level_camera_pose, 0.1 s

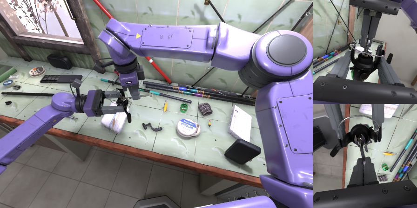R -75 375 352, 10 100 2, -14 -1 99, 7. L -134 403 345, 100 1 8, 8 1 -100, 62. Base. Head -9 50. Camera 656, 0 77 64, 100 0 0
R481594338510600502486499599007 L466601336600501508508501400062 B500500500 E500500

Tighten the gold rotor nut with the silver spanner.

R481594338510599502486499599000 L466601336600501508508501400052
